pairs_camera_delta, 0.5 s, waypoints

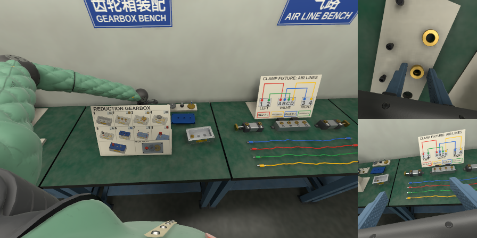R 659 69 233, -17 -29 94, 98 -15 13, 110. L -230 0 1019, 0 68 74, 15 73 -67, 36. Base. Head 16 47. Camera 1592, 0 -68 -74

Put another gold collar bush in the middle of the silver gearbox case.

R: position x=+0 y=+0 z=+1 | L: rotation rx=-0.1 ry=+0.3 rz=+0.2 grip=-36 | base forward=+0 left=+0 turn_left=+0.0 | head pan=-0.1 tilt=+0.0
